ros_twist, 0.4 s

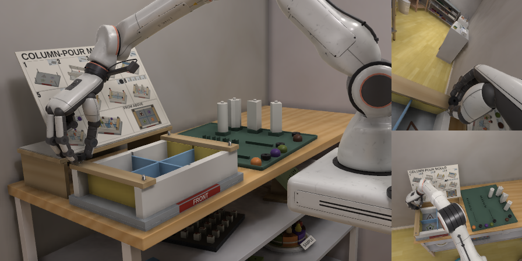R 653 364 132, 0 0 -100, 23 97 0, 21, tips 21 42 177, 34 85 178, 9 82 178, -14 61 79, -31 60 72. Base. Camera -218 1007 426, 60 -77 -23, -79 -61 -4

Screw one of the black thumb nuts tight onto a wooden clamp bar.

twist: {linear: {x: 0.003, y: -0.002, z: -0.001}, angular: {x: 0.00, y: 0.00, z: -1.10}}
gripper: {position: 0.005}
thumb: {thumb_x: 0.002, thumb_y: 0.010, thumb_z: -0.003}
index: {index_x: 0.000, index_y: -0.003, index_z: 0.000}
middle: {middle_x: 0.000, middle_y: -0.003, middle_z: 0.000}
ring: {ring_x: 0.000, ring_y: 0.000, ring_z: 0.000}
little: {little_x: 0.000, little_y: 0.000, little_z: 0.000}
cmd_vel: {linear: {x: 0.000, y: 0.000}, angular: {z: 0.000}}
